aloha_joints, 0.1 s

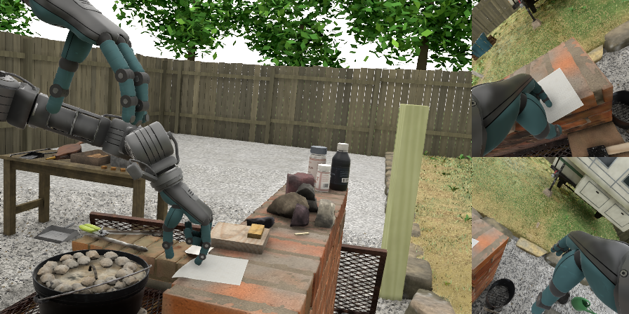R joints 100 40 -69 91 -110 94 -134, 610 -184 1238, 0 0 -100, 100 0 0, 96, tips 15 -12 123, 21 106 124, 4 106 125, -13 107 122. L joints 69 34 -71 95 44 -86 68, 609 127 948, -10 -3 -99, -98 -19 10, 25, tips 15 -19 125, 15 -75 126, 6 -43 75, -10 -40 66. Torso joints 333. Base. Camera 929 -663 1279, -28 95 -16, 95 29 8
[1.199, 0.591, -1.239, 1.665, 0.772, -1.496, 1.178, 0.26, 0.015, -0.019, 0.125, 0.015, -0.075, 0.126, 0.006, -0.043, 0.075, -0.010, -0.040, 0.066, 1.751, 0.695, -1.197, 1.581, -1.923, 1.634, -2.332, 1.00, 0.015, -0.012, 0.123, 0.021, 0.106, 0.124, 0.004, 0.106, 0.125, -0.013, 0.107, 0.122, 0.333, 0.000, 0.000, 0.000]

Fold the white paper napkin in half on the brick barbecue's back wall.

[1.197, 0.593, -1.241, 1.671, 0.769, -1.498, 1.183, 0.25, 0.015, -0.019, 0.124, 0.016, -0.072, 0.126, 0.006, -0.044, 0.075, -0.010, -0.040, 0.067, 1.751, 0.695, -1.197, 1.583, -1.922, 1.634, -2.331, 1.00, 0.015, -0.012, 0.123, 0.021, 0.106, 0.124, 0.004, 0.106, 0.125, -0.013, 0.107, 0.122, 0.333, 0.000, 0.000, 0.000]
